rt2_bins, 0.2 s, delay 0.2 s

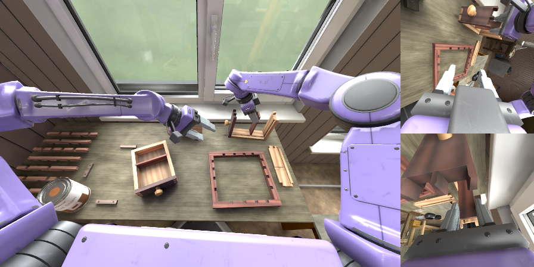R 581 -226 133, -2 -57 -82, 100 -5 2, 39. L 420 2 203, 10 -76 -64, 9 -64 77, 56. Base. Head 3 53. Camera 123 5 583, 61 3 -79, 6 -100 0

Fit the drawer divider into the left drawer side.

0 129 127 125 130 128 128 177 128 128 128 128 128 128 104 128 128 128 128 128
